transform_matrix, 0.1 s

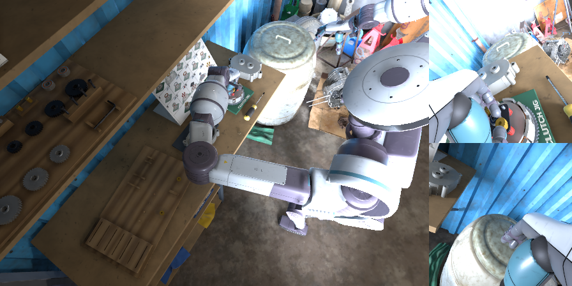R 299 -653 152, 0 0 -100, 94 -35 0, 119, tips 21 -14 152, 30 130 154, 6 130 155. L 661 -209 100, 0 1 -100, -6 100 1, 8, tips 24 -38 133, 26 -78 136, 8 -54 93. Base. Camera 324 556 1185, 23 -37 -90, -89 -44 -5
right matrix: 0.349 0.937 -0.004 0.299 0.937 -0.349 -0.003 -0.653 -0.005 -0.003 -1.000 0.152; gripper: 0.119; thumb: 0.021 -0.014 0.152; index: 0.030 0.130 0.154; middle: 0.006 0.130 0.155
left matrix: -0.998 -0.059 -0.001 0.661 -0.059 0.998 0.007 -0.209 0.000 0.007 -1.000 0.100; gripper: 0.008; thumb: 0.024 -0.038 0.133; index: 0.026 -0.078 0.136; middle: 0.008 -0.054 0.093
base: 0.000 0.000 0.000

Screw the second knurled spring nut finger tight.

right matrix: 0.349 0.937 -0.005 0.299 0.937 -0.350 -0.003 -0.654 -0.005 -0.003 -1.000 0.151
left matrix: -0.951 -0.309 0.001 0.661 -0.309 0.951 -0.002 -0.209 0.000 -0.002 -1.000 0.100; index: 0.026 -0.079 0.135
